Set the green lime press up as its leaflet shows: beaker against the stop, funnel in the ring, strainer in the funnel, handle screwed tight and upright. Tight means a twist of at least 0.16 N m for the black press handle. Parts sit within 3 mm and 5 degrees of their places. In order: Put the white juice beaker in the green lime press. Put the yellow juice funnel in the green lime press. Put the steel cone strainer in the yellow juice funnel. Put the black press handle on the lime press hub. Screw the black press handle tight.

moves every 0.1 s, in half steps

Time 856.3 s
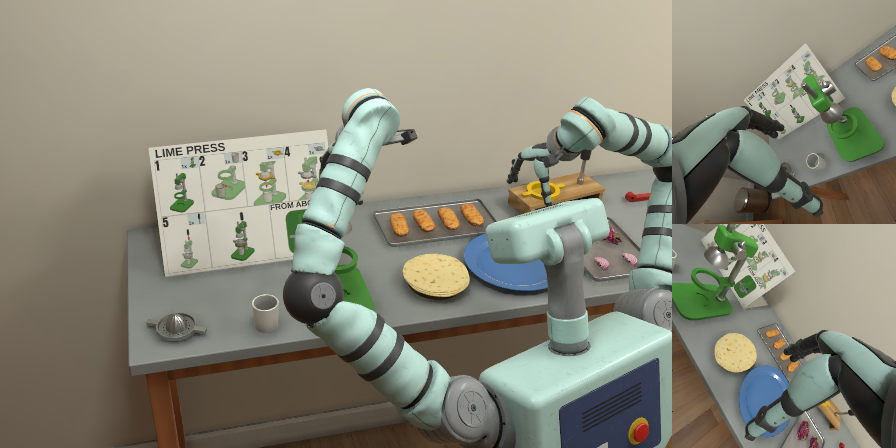C533 R592690578500600500448500585081t513490603i518589604m503590605e665680585 L503674552500600500552500415081t513510603i518411604m503411605e492681483

R501498498 L501498498m500501500
L491512500501500498500t500494501i500506501m500506500
L475536507502502496500t500492501i500509501
L455560513508504488500t500487503i500509502m500506500
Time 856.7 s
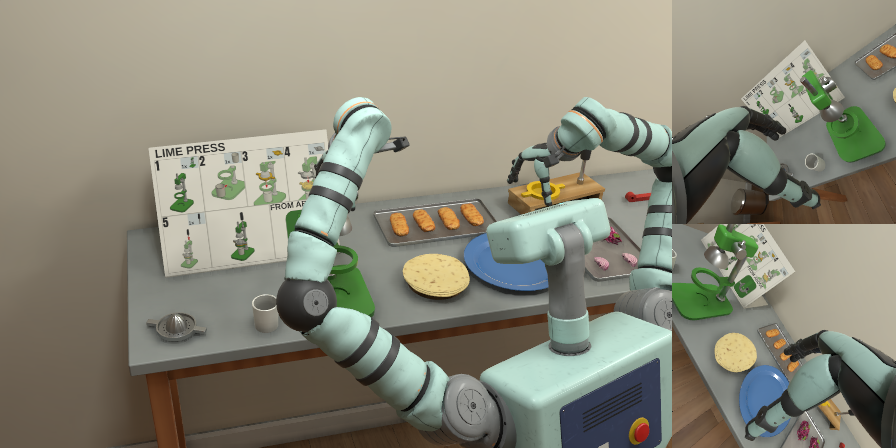C533 R592690578500600500448500585081t513490603i518589604m503590605e665680585 L499680554502600501551500414074t513504605i518419606m503416605e489684482

L440578517513506480500t500497500i500501500m500502500
L434586516517508471500t500499500i500501500
R502496496 L432588516518512464500t500484500i500511500m500506500
L434588516520512461500t500501499i500500499m500503500
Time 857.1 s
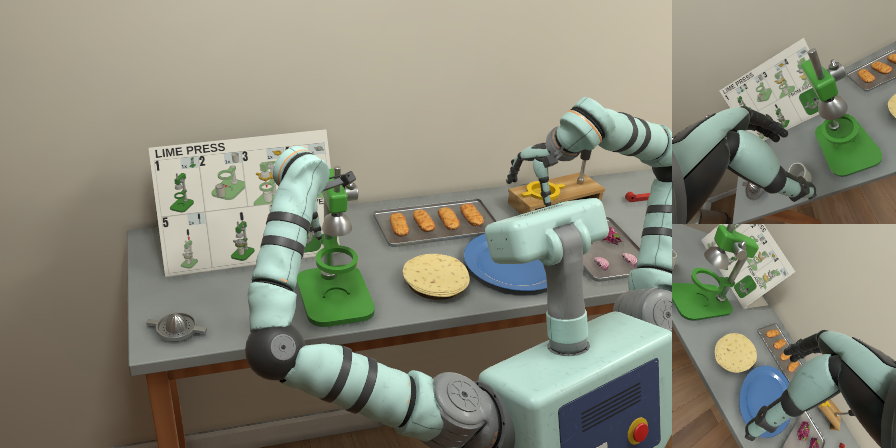C533 R592690578500600500448500585081t513490603i518589604m503590605e665680585 L485700558526596512544500410059t513494606i518426606m503420605e478701474

L435590519521512457500t500493500i500504500m500504500
L434590521520514454500t500507499i500495499m500499500
L432590520518514453500t500505499m500499500
L432592520518512453500m500499500
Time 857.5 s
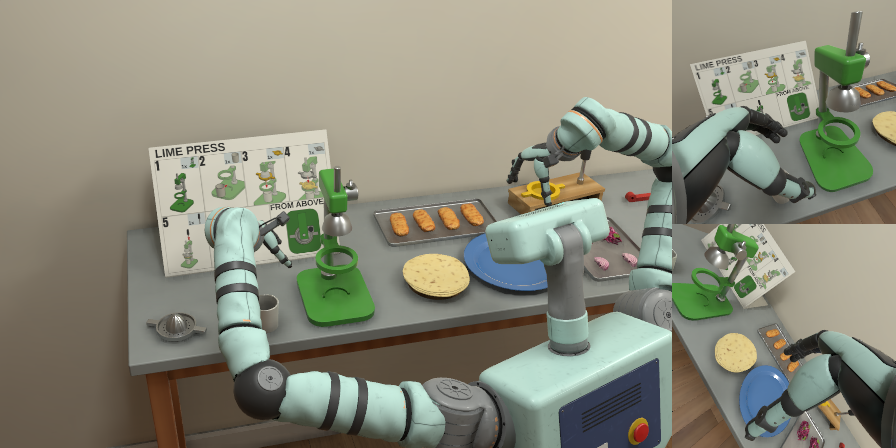C533 R592690578500600500448500585081t513490603i518589604m503590605e665680585 L471720563558579521535499406065t513499605i518421605m503420605e473715467

L434594521518510453500i500499500
L436592522515510456500e482588551
L437590523513512460500e488616580
L442596522511510465500e499614596
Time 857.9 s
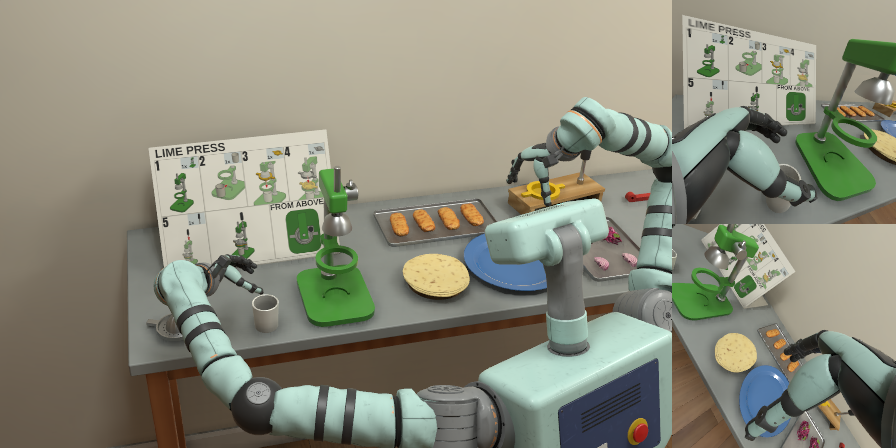C533 R592690578500600500448500585081t513490603i518589604m503590605e665681585 L456740568582553523526500404067t513500604i518421605m503420605e470734477

L446598522508508473500e518586607
L465588520504506482500e523554600
L488570517e523530576
L501540512498500499500e516514547
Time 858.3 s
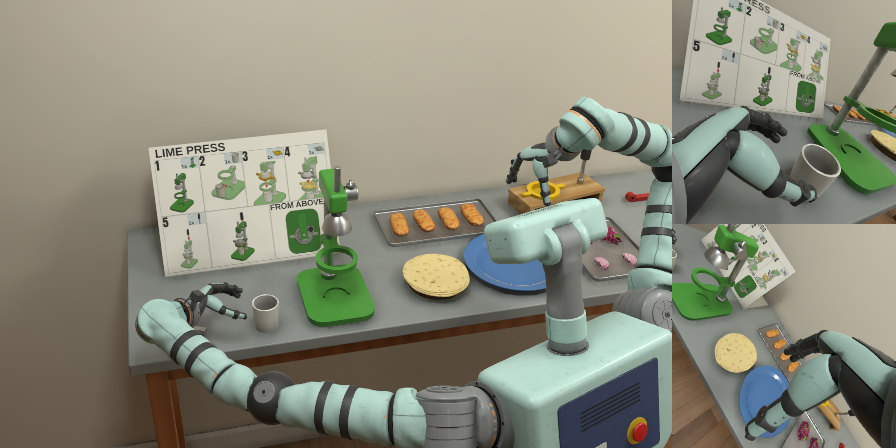C533 R592690578500600500448500585081t513490603i518589604m503590605e665680585 L449758572588542522524500403067t513500604i518421605m503420605e473747495

L506512505e509500524
Le503496512
hold
L503496497
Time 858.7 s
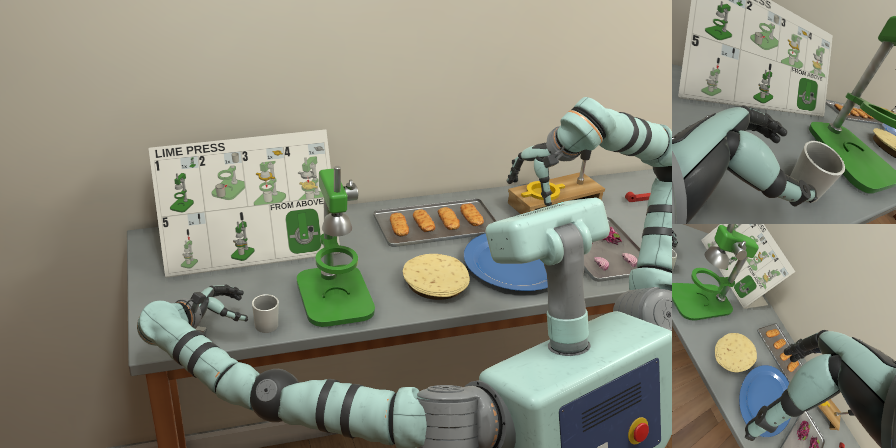C533 R592690578500600500448500585081t513490603i518589604m503590605e665680585 L449759573588542521524500403067t513500604i518421605m503420605e474748497

hold
hold
L508492497
L509490495
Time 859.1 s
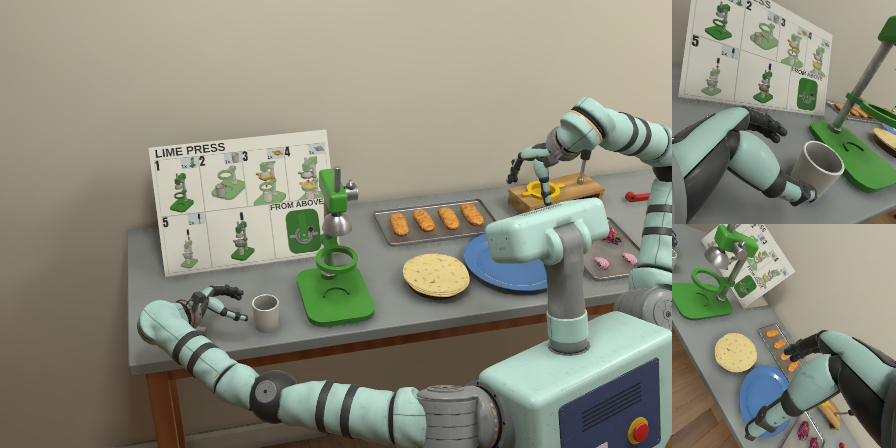C533 R592690578500600500448500585081t513490603i518589604m503590605e665680585 L450758572588542521524500403067t513500604i518421605m503420605e474748497

hold
hold
L507498499
L520508504
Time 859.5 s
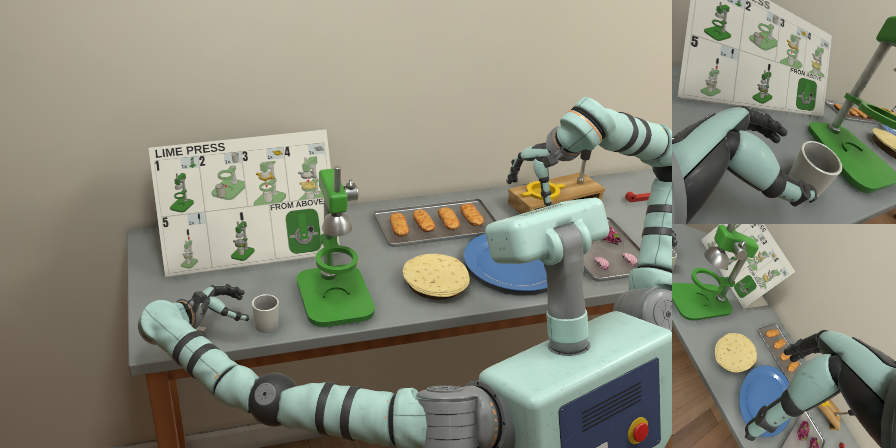C533 R592690578500600500448500585081t513490603i518589604m503590605e665680585 L450758572588542521524500403067t513500604i518421605m503420605e474749495

L534516508500502500500e502538490
L534514506e506542492
L531510505e507536494
L529508504e508528497
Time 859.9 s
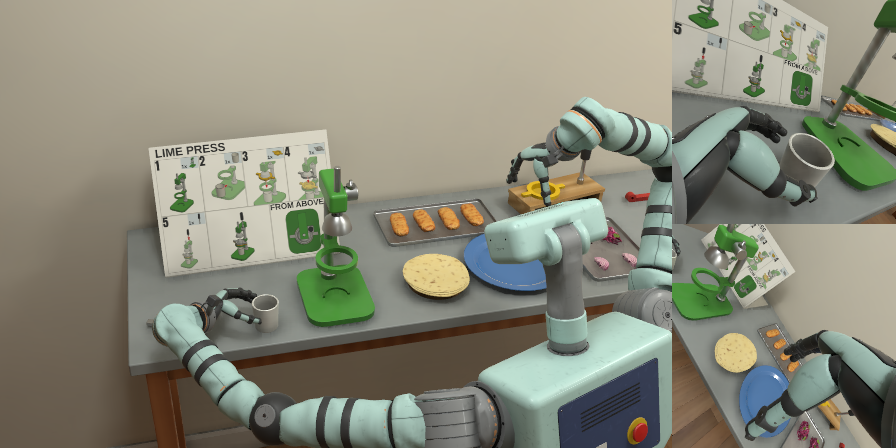C533 R592690578500600500448500585081t513490603i518589604m503590605e665680585 L457762574588542521523500403067t513500604i518421605m503420605e474757492

L529508504t500496500i500503500m500503500e508526497
L526508505t500494500i500505500m500505500
L524508504t500494500i500505500m500505500
L517502501t500494500i500505500m500505500
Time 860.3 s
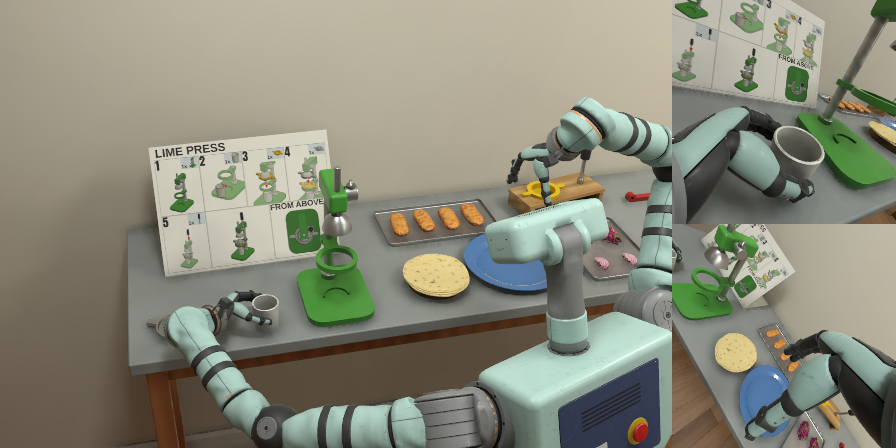C533 R592690578500600500448500585081t513490603i518589604m503590605e665680585 L462765575588542521523500403057t513495604i518426605m503425605e475762490

L507498499t500495500i500505500m500505500
Lt500495500i500505500m500505500
Lt500495500i500505500m500505500
Lt500499500i500501500m500501500
Lt500491500i500505500m500502500
Lt501483498i500509499m500504499
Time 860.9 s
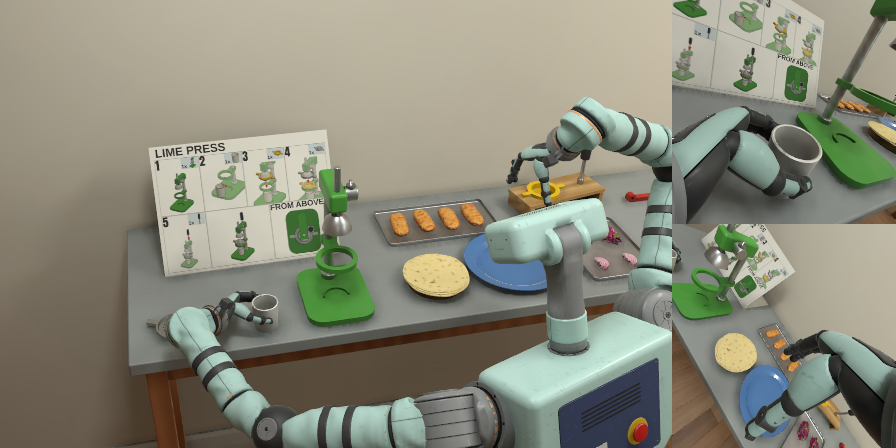C533 R592690578500600500448500585081t513490603i518589604m503590605e665680585 L462765575588542521523500403048t513491604i518431605m504429605e475762489

Lt501478497i500513499m500507499
hold
Lt501479496i499515498m500509498
L503486499
L503472499t502479496
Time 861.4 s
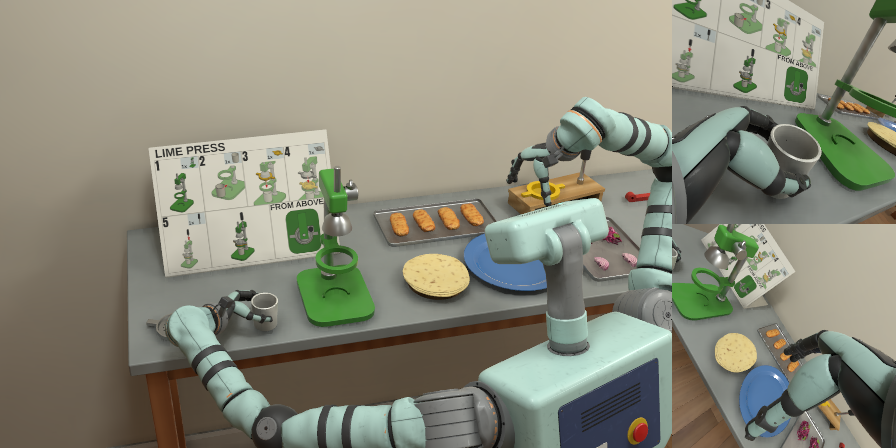C533 R592690578500600500448500585081t513490603i518589604m503590605e665680585 L462763576588542521523500403046t513489604i517432605m503430605e475762489

L503458497
L503452497
L503466499
L503486499
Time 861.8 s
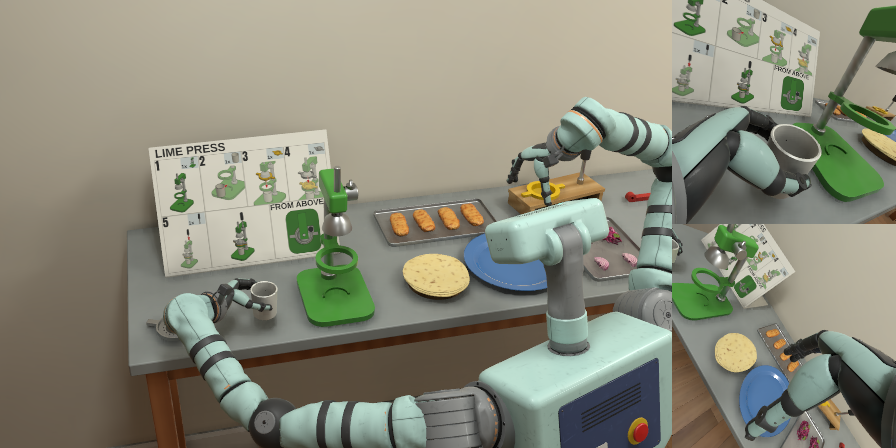C533 R592690578500600500448500585081t513490603i518589604m503590605e665680585 L462756575588542521523500403046t513489604i517432605m503430605e474758490

hold
hold
hold
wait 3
L535488511503500499500
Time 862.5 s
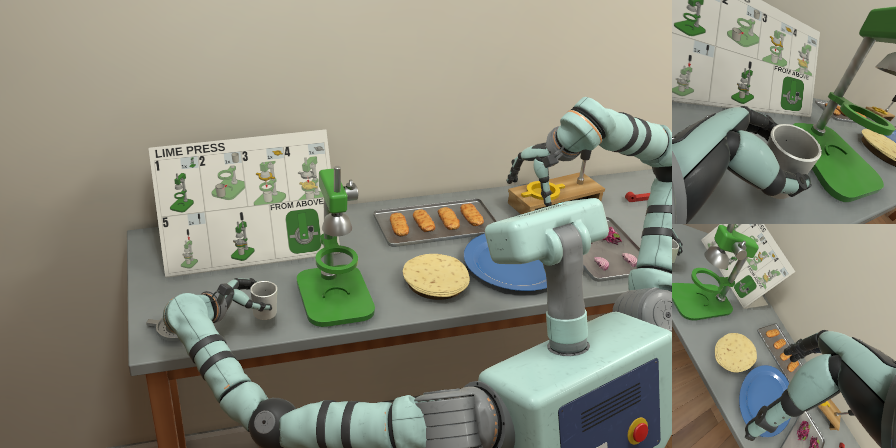C533 R592690578500600500448500585081t513490603i518589604m503590605e665680585 L463756576588542521523500403046t513489604i517432605m503430605e474758490

L567480521503498499500
L587490526
L596506530503500499500
L589512526
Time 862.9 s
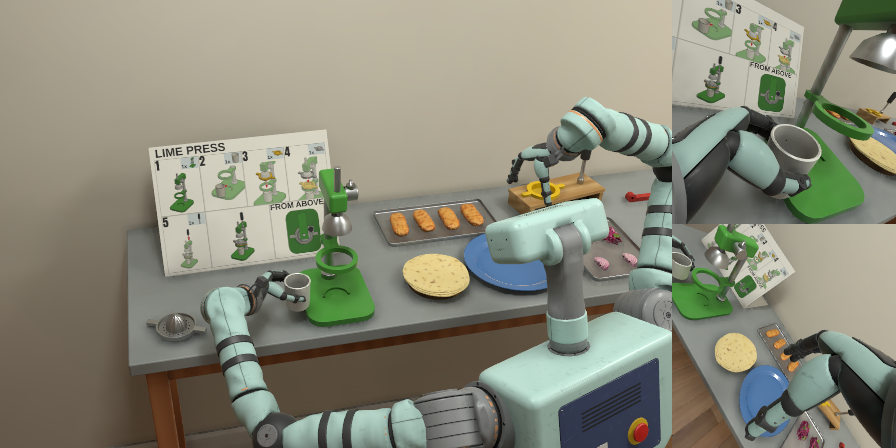C533 R592690578500600500448500585081t513490603i518589604m503590605e665680585 L481756582588541522524501403046t513489604i517432605m503430605e475764487

L575512523501500498500
L569510522
L563508521
L553506524
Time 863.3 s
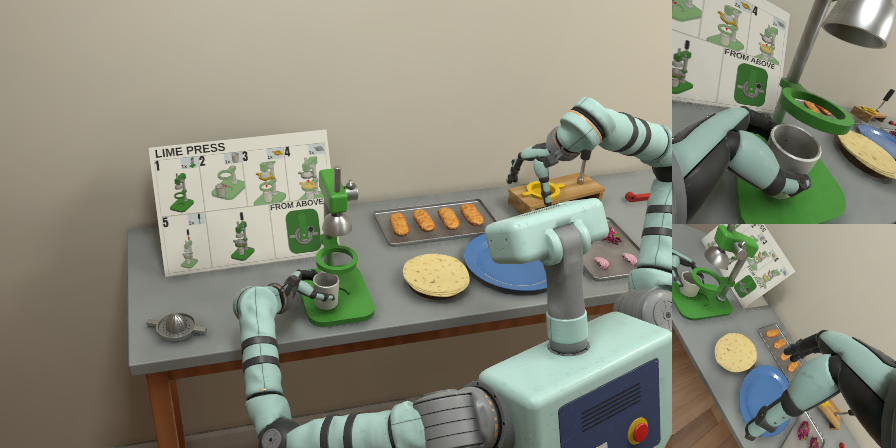C533 R592690578500600500448500585081t513490603i518589604m503590605e665680585 L495758587589541522524501403046t513489604i517432605m503430605e478769488

L540504524t500479496i500514498m500508499
L527504527
L516504529
L507502525
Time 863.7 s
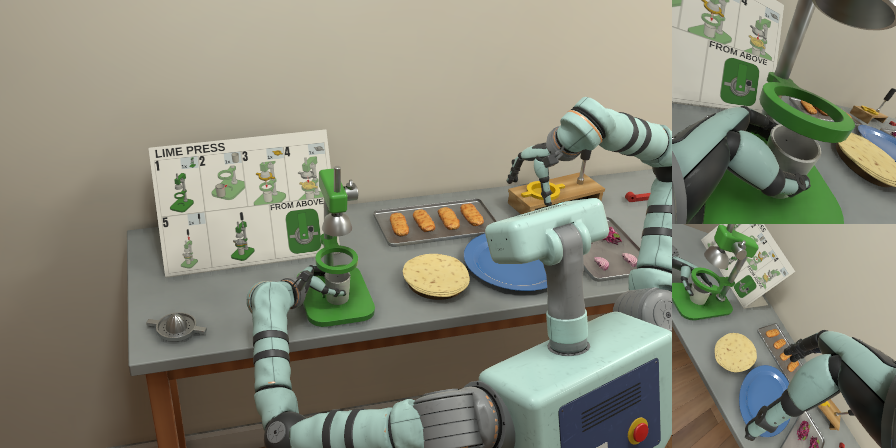C533 R592690578500600500448500585081t513490603i518589604m503590605e665680585 L500760594589540522523501403046t512489604i517432605m503430605e480770493

L501502518
L500500509
hold
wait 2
Lt500489499i500507500m500504500
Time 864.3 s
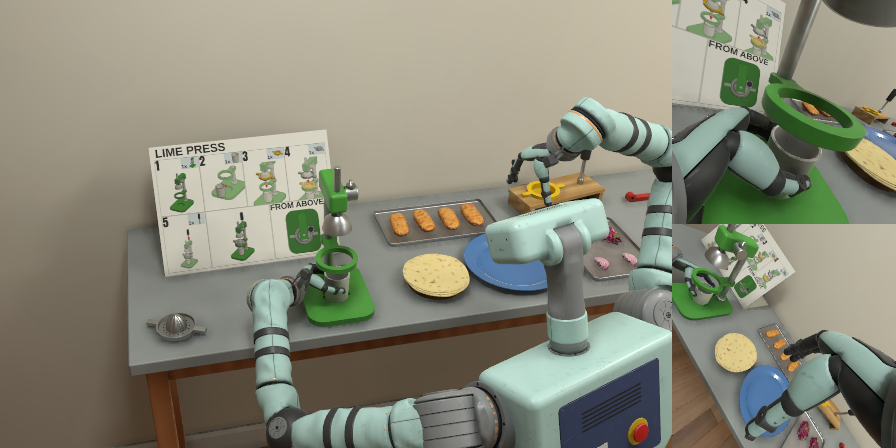C533 R592690578500600500448500585081t513490603i518589604m503590605e665680585 L500760596589540522524501403046t513490604i517432605m503431605e480770496

Lt499500500i500499500m500499500
Lt500501500
L503496499t500501500i500498500m500498500
Lt500501500i500498500m500498500
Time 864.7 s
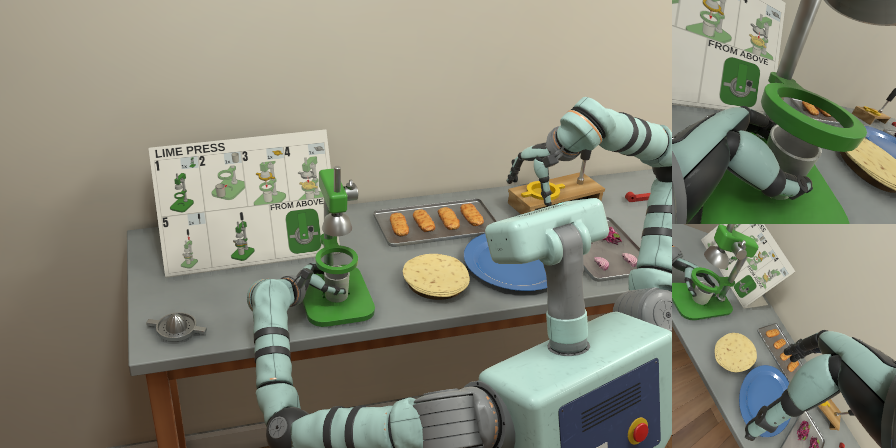C533 R592690578500600500448500585081t513490603i518589604m503590605e665680585 L500760596589541522524501403050t513492604i518430605m503429605e480770496

Lt500502500i500497500m500497500
Lt500508500i500492500m500492500
Lt500507500m500494500
hold
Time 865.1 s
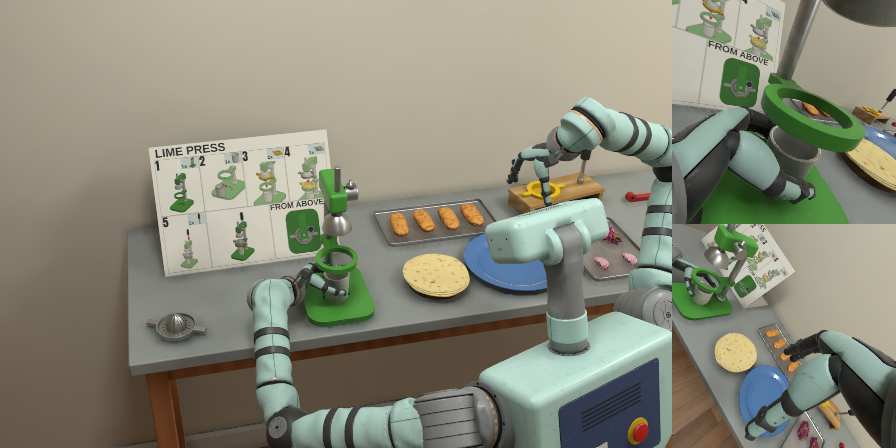C533 R592690578500600500448500585081t513490603i518589604m503590605e665680585 L500760596589541522524501403065t513499604i518422605m503422605e480770496

hold
hold
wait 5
L489494495
L467490490
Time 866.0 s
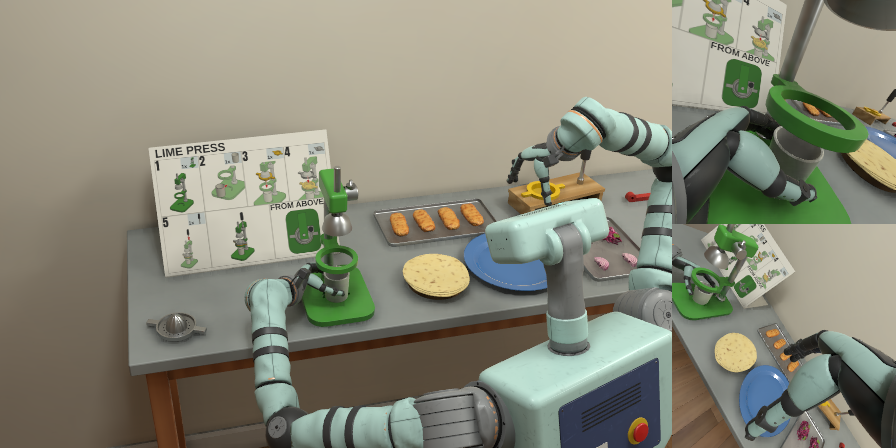C533 R592690578500600500448500585081t513490603i518589604m503590605e665680585 L498760595589541522523501403066t513500604i518422605m503422605e480770496

L449486486
L441484485
L439476480
L438460472
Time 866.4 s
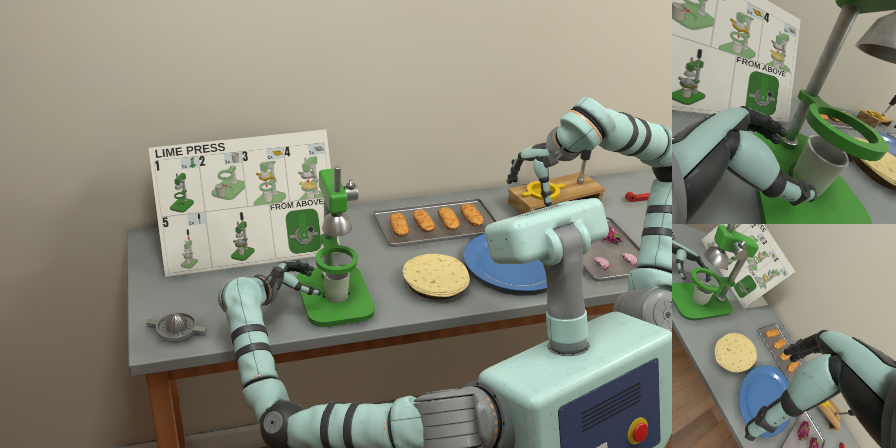C533 R592690578500600500448500585081t513490603i518589604m503590605e665680585 L484756592589540522523501403066t513500604i518422605m503422605e478765495

L444450469
L457452470
L475464478
L491482490
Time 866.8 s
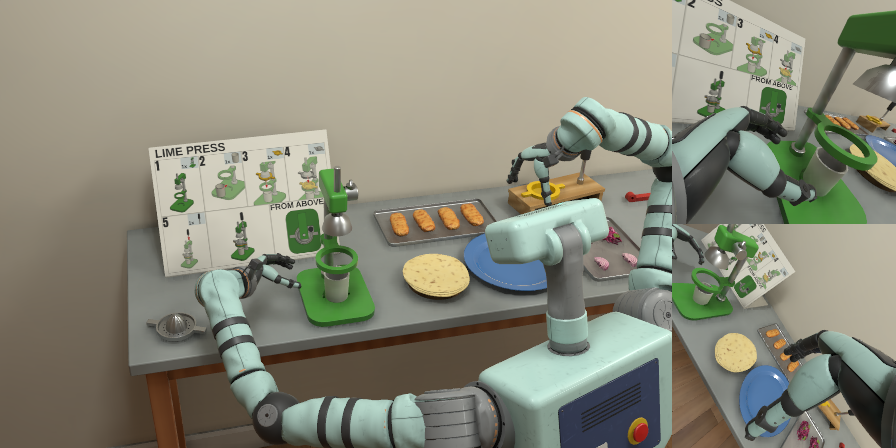C533 R592690578500600500448500585081t513490603i518589604m503590605e665680585 L476747586589541522524501403066t513500604i518422605m503422605e475759494

hold
L503496499
hold
R503494497 L503492497
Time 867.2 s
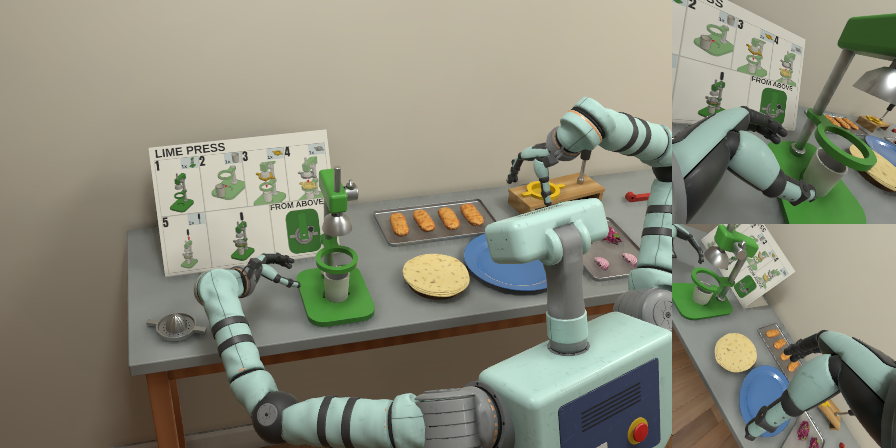C533 R592690578500600500448500585081t513490603i518589604m503590605e665680585 L476747586589541522524501403066t513500604i518422605m503422605e475758494

R504484495e505486493 L503482497e507486505
R505470494502500501500e510468487 L504468495502500501500e511470505
R506458492e511456485 L505456494e516454507
R507454494e511452485 L504450495e517444510
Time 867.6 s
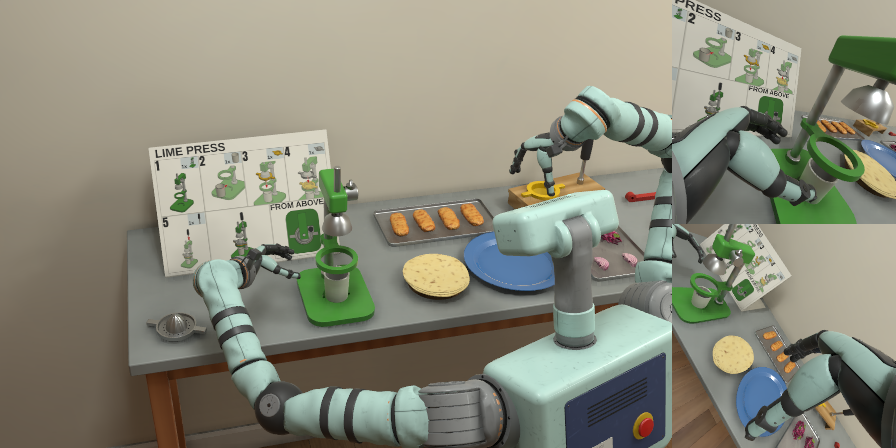C533 R593683577500600501448499585081t513490603i518589604m503590605e667674582 L476740585589540522523502403066t513500604i518422605m503422605e477752494

R503446497e507450484 L503444497e517438512
R502450501e506452485 L503448499e517442512
R502456501e508456488 L502456501e517446510
R500458500502500501500e507458490 L502460501e517448510
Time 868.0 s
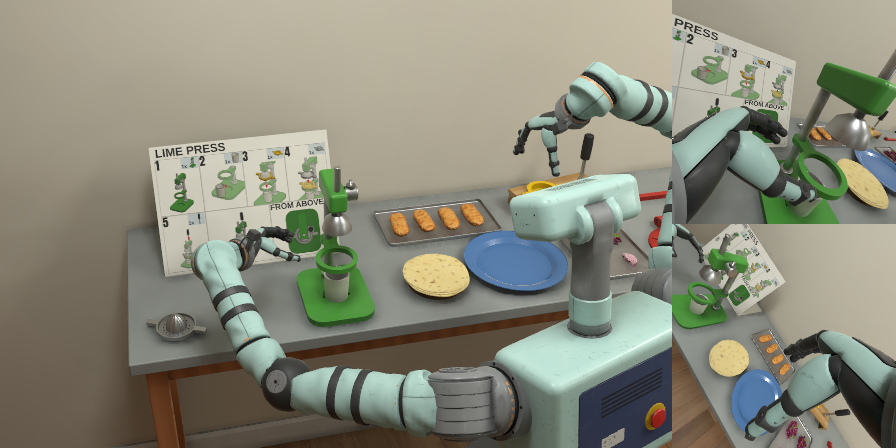C533 R593673577500600501448500585081t513490603i518589604m503590605e669663578 L476729585589540522523502403066t513500604i518422605m503422605e480739495

R501462498e506460492 L503462499e517450510
R503460497e506460492 L503460499e517448510
R503460499e506460492 L503460499e517448510
R502460501e503460493 L503460499e517448512
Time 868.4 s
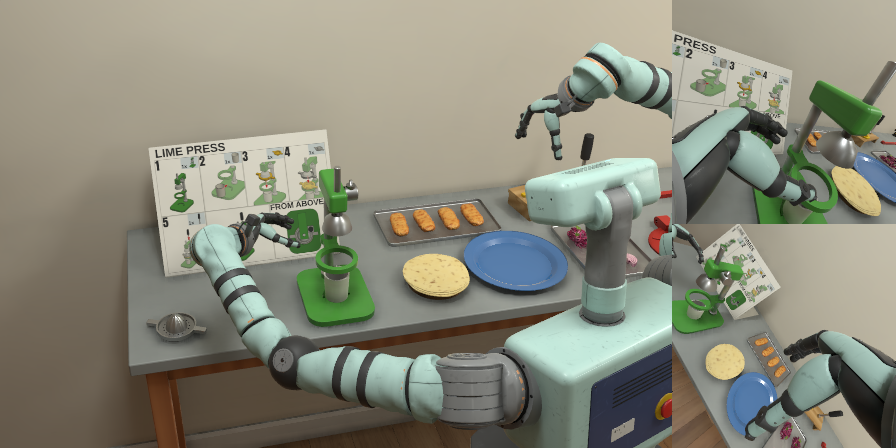C533 R593664577500600501448499585081t513490603i518589604m503590605e671653575 L476721586589540522523502403066t513500604i518422605m503422605e483728496

R503462499e503462493 L501462498e517448512
R502464501e502462495 L503464499e517448512
R502462501e503460493 L503462499e517446512
R502462501e503460493 L503460499e518444513
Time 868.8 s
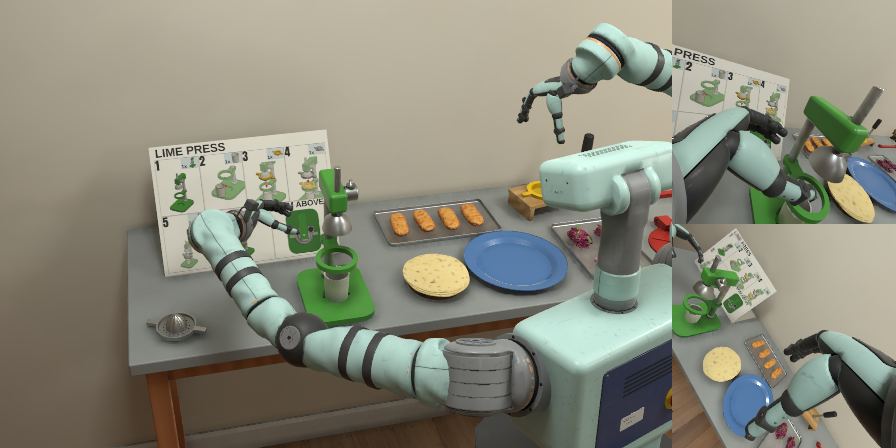C533 R593656577500600501448499585081t513490603i518589604m503590605e672644573 L476713586589540522523502403066t513500604i518422605m503422605e487717498

R501460498e501460494 L503460499e518442514
R501460498e501460494 L503460499e520442515
R502462501498500499500e501460494 L503462499e520442515
R501462503e501460494 L503462499e520438515
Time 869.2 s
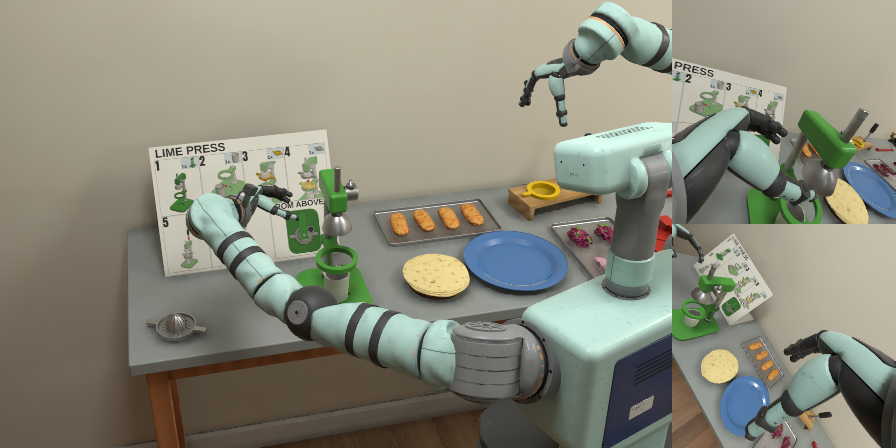C533 R592648577500600500448500585081t513490603i518589604m503590605e672635571 L476705586589540522523502403066t513500604i518422605m503422605e491704501

R499466502e502462496 L503466499e521436518
R500474500e503468499 L503476499e521436518
R502486501e502482501 L503488499e515458515
L503496499497498501500e507484510
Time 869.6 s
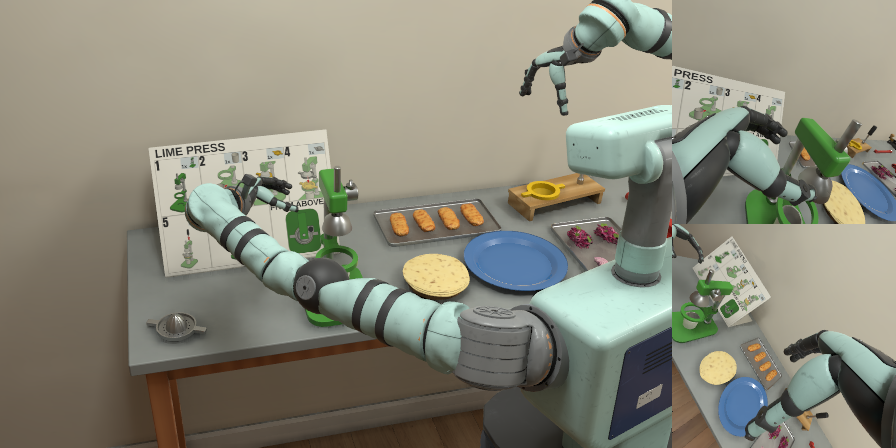C533 R592644578500600500448500585081t513490603i518589604m503590605e673628570 L476701586589540522523502403066t513500604i518422605m503422605e494693504

L503498499
R501496498 L502494496500500500500
L502494496
hold
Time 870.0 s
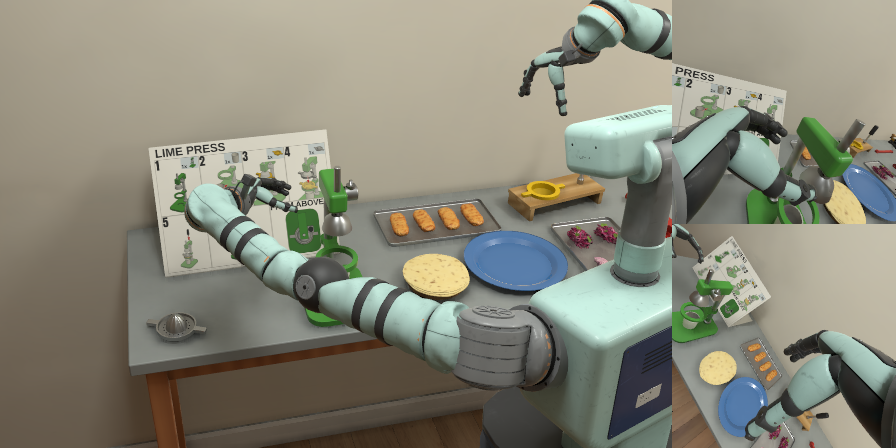C533 R592644578500600500448500585081t513490603i518589604m503590605e673628570 L475701587589540522524501403066t513500604i518422605m503422605e494692504

B503497503
B510489512
B521479524
B531470535
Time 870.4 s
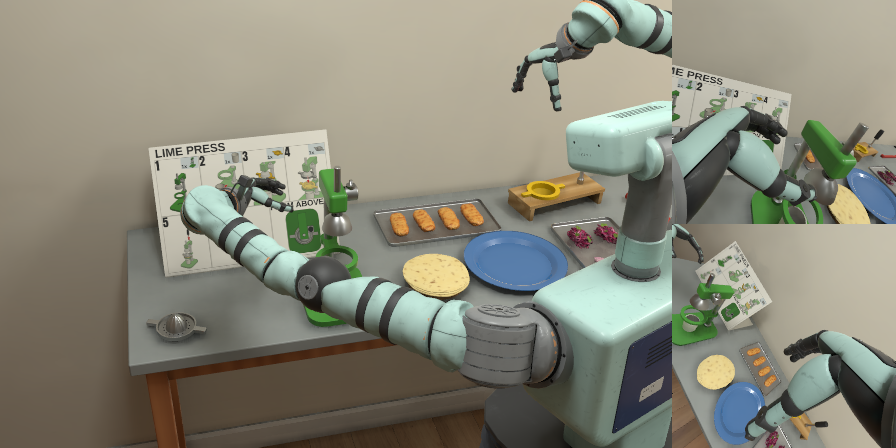C533 R589643583500600501443499582081t513490603i518589604m503590605e671628579 L472700586587540527529502404066t513500604i518422605m503422605e495692506

R507504521497500501500 B537464541
R502502517 B538462543
B536464541
B530470534
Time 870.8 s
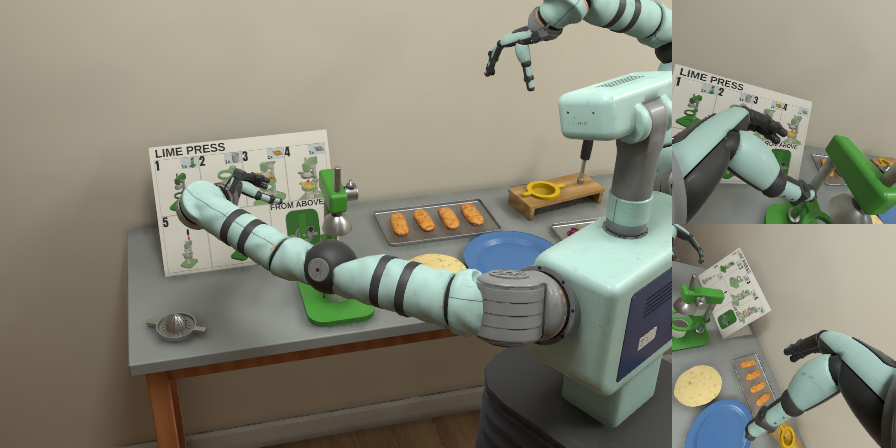C533 R581645607500600499433501575081t513490603i518589604m503590605e662628608 L465702594583541537541500409066t513500604i518422605m503422605e497692514

B521479524
B510490512
R501492481
hold
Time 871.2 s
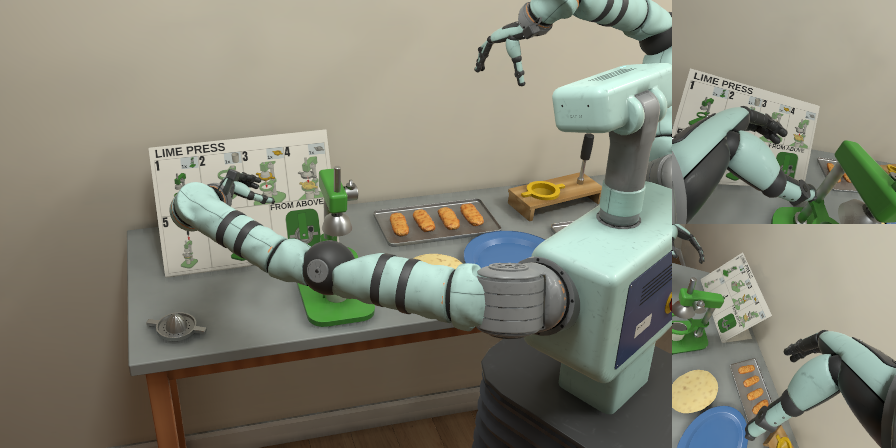C533 R578644608500600500431500572081t513490603i518589604m503590605e658628617 L462701593582541540543501410066t513500604i518422605m503422605e498693515

hold
hold
hold
hold
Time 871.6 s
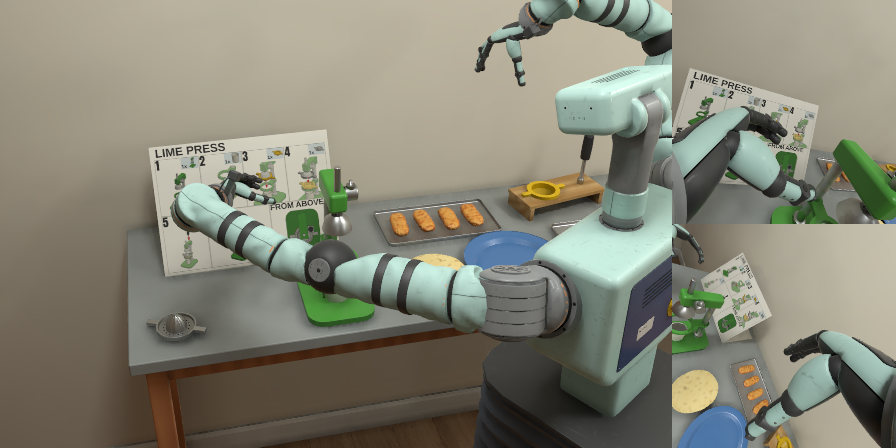C533 R578644609500600500431500573081t513490603i518589604m503590605e658628618 L462701593582540540543501410066t513500604i518422605m503422605e498692516

hold
hold
hold
E501501
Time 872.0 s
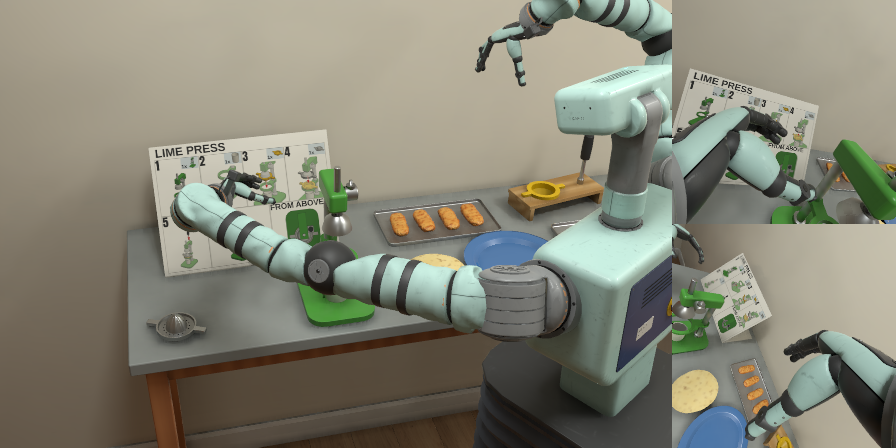C533 R578644608500600500431500573081t513490603i518589604m503590605e659628618 L462701592582540540543501410066t513500604i518422605m503422605e498692516

E514514
E541540
E569567
E585582
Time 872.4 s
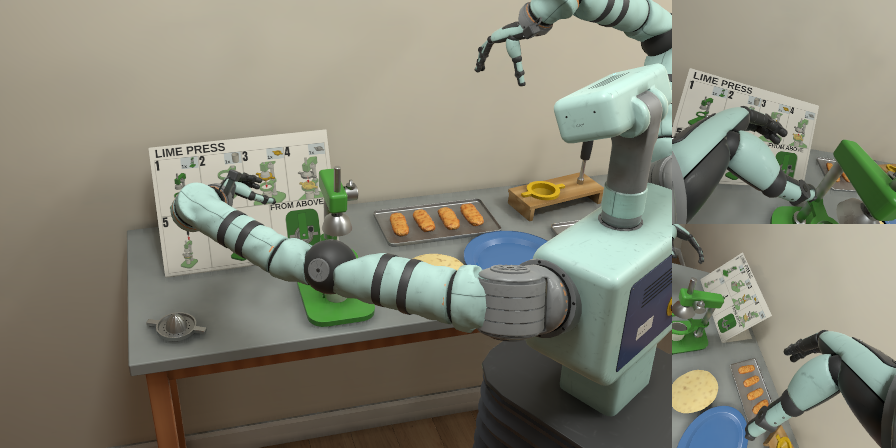C533 R578644609500600500431500573081t513490603i518589604m503590605e658628618 L462701593582540540543501410066t513500604i518422605m503422605e498692516

E578576
E552551
hold
hold
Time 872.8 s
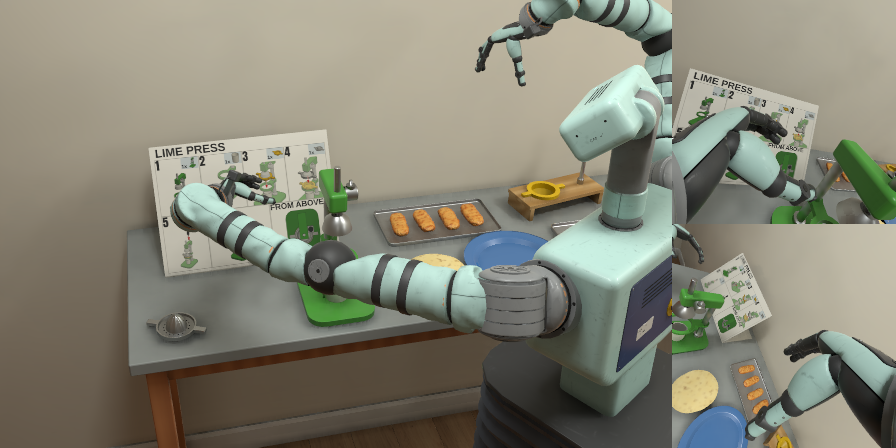C533 R578644608500600500431500573081t513490603i518589604m503590605e659628618 L462701593582540540543501410066t513500604i518422605m503422605e498692516

hold
hold
hold
hold
R516516516t500502501i500498501m500497500 L510496469501500506500
